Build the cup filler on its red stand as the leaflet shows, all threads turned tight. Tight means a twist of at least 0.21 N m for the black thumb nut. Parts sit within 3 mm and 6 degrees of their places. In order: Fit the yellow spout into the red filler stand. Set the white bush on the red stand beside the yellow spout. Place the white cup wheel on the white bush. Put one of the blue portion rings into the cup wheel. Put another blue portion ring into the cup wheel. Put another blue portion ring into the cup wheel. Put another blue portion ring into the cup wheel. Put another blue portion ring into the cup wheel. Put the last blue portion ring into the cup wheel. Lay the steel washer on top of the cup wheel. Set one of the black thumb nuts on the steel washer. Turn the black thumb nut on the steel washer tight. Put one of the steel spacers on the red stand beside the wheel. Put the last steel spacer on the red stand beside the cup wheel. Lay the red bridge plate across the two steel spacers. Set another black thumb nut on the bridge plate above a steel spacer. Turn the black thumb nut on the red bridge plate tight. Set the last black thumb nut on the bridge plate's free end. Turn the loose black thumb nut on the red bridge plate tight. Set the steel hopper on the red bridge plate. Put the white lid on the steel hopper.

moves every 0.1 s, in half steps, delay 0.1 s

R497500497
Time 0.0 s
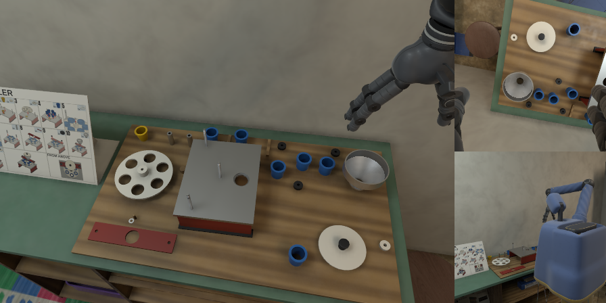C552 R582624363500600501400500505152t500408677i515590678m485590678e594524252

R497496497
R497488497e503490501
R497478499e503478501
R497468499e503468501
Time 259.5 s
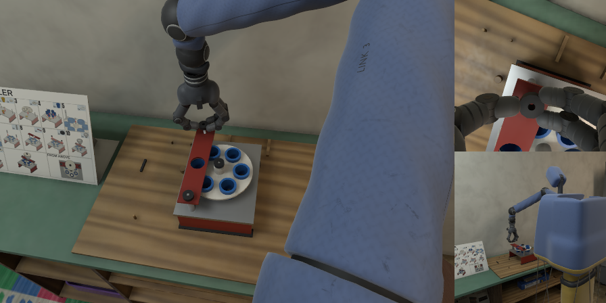C552 R475679412500600501599500511019t500478659i515519660m485518660e556543357

R499508498
R497510499
R497510497
R497510497
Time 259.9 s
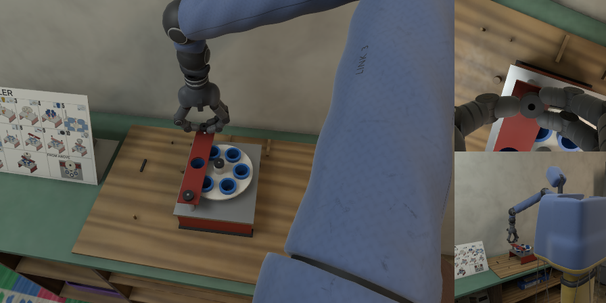C552 R476681412500600501599500511019t500478659i515519660m485518660e556544357

R499510498
hold
R497502499
R497500499
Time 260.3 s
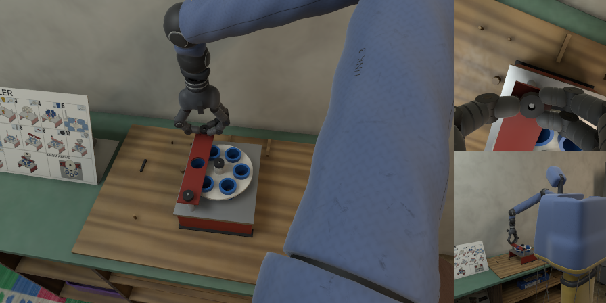C552 R476683412500600501599500511019t500478659i515519660m485518660e556545358

hold
Ri500497499
R497500499499522498500
R497500499499562498500
R498502501502590499500
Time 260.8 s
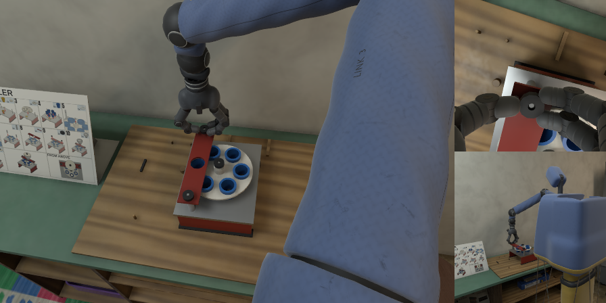C552 R476683412500600501600500498019t500478659i515519660m485518660e556546358

R498502501502598499500t500503498i500497498e511530503
R498500501499598498500t500504498i500497498
R498500501499600498500m500497499
R498500501500600500500i500496498
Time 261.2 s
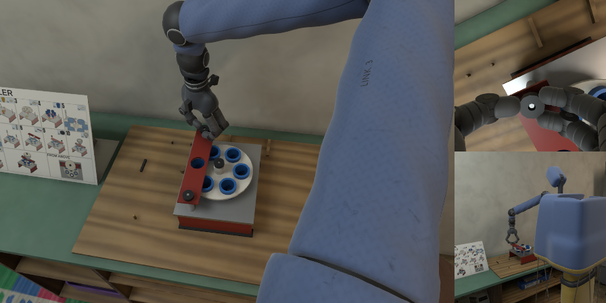C552 R476683413501600500573500431018t500478658i515519660m485519660e558553358

R498500501500600500500e509530501
R497500499499600498500m500496498
R497500499499600498500
R497500499499600498500e505530503
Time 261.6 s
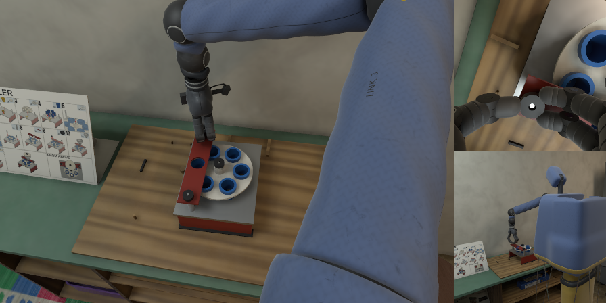C552 R476683413501600500506500400018t500478658i515519660m485519660e561559358

R499500498499600498500
R499500498502600499500
R497500499502598499500e508522498
R499500498499598498500
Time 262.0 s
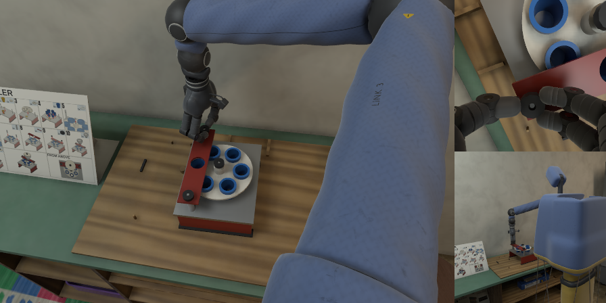C552 R476684413500600500436500423018t500478658i515519660m485518660e564566358

R497500497499598498500
R497500497500600500500
R497500497500596500500e506522500
R497500497500596500500
